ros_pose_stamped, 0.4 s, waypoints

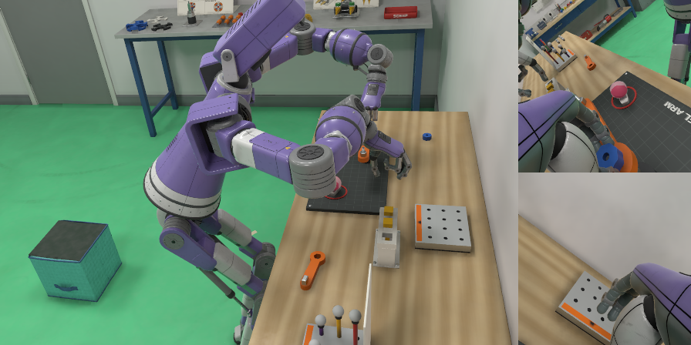R 489 -180 171, 0 0 -100, 97 -23 0, 45, tips 15 17 125, 24 77 125, 6 77 126, -10 40 66. L 492 140 151, 0 1 -100, 41 91 1, 22, tips 15 -28 124, 23 -66 125, 7 -65 125, -10 -43 56. Base. Camera 216 -1323 970, -6 83 -55, 99 -1 -12
right_pose: {position: {x: 0.4893, y: -0.1796, z: 0.1715}, orientation: {x: 0.785, y: 0.620, z: -0.002, w: 0.001}}
right_gripper: {position: 0.0453}
right_thumb: {thumb_x: 0.0153, thumb_y: 0.0167, thumb_z: 0.1246}
right_index: {index_x: 0.0241, index_y: 0.0771, index_z: 0.1255}
right_middle: {middle_x: 0.0061, middle_y: 0.0771, middle_z: 0.1255}
right_ring: {ring_x: -0.0103, ring_y: 0.0405, ring_z: 0.0657}
left_pose: {position: {x: 0.4920, y: 0.1404, z: 0.1511}, orientation: {x: -0.211, y: -0.978, z: -0.007, w: 0.001}}
left_gripper: {position: 0.0218}
left_thumb: {thumb_x: 0.0154, thumb_y: -0.0284, thumb_z: 0.1241}
left_index: {index_x: 0.0230, index_y: -0.0657, index_z: 0.1251}
left_middle: {middle_x: 0.0069, middle_y: -0.0646, middle_z: 0.1249}
left_ring: {ring_x: -0.0100, ring_y: -0.0433, ring_z: 0.0556}
base: {forward: 0.0000, left: 0.0000, turn_left: 0.000}

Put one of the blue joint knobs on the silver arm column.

right_pose: {position: {x: 0.4899, y: -0.1798, z: 0.1711}, orientation: {x: 0.785, y: 0.620, z: -0.002, w: 0.000}}
right_gripper: {position: 0.0443}
right_thumb: {thumb_x: 0.0154, thumb_y: 0.0175, thumb_z: 0.1246}
right_index: {index_x: 0.0241, index_y: 0.0772, index_z: 0.1255}
right_middle: {middle_x: 0.0068, middle_y: 0.0755, middle_z: 0.1254}
right_ring: {ring_x: -0.0103, ring_y: 0.0405, ring_z: 0.0658}
left_pose: {position: {x: 0.4912, y: 0.1388, z: 0.1500}, orientation: {x: -0.610, y: -0.793, z: -0.011, w: 0.004}}
left_gripper: {position: 0.0065}
left_thumb: {thumb_x: 0.0177, thumb_y: -0.0633, thumb_z: 0.1086}
left_index: {index_x: 0.0208, index_y: -0.0456, index_z: 0.1176}
left_middle: {middle_x: 0.0058, middle_y: -0.0476, middle_z: 0.1169}
left_ring: {ring_x: -0.0100, ring_y: -0.0424, ring_z: 0.0556}
base: {forward: 0.0001, left: 0.0001, turn_left: 0.000}
